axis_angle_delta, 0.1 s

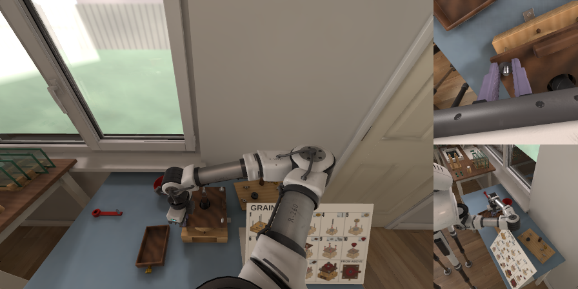R 518 190 150, 0 0 -100, 100 0 0, 20. Base. Camera 256 16 722, 79 15 -60, 18 -98 0

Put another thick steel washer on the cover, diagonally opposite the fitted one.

position: 0.0 0.0 -0.3; rotation: 0.39 -0.91 0.13 0.1; gripper: 3.0
base: 0.0 0.0 0.0
